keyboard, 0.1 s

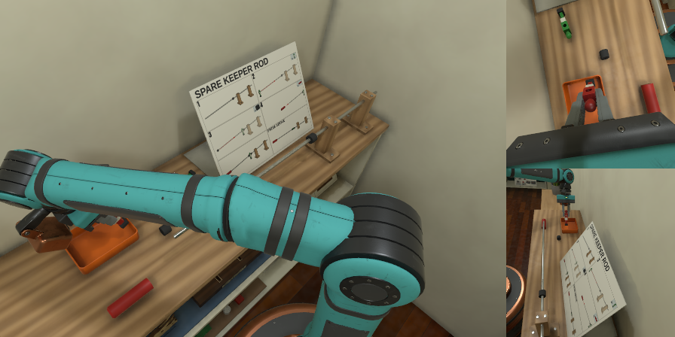R -261 680 435, 30 91 30, 71 0 -71, 19. Base. Camera 799, 7 75 66, 100 -10 0

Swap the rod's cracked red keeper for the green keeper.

> a1 f1 w1 x19
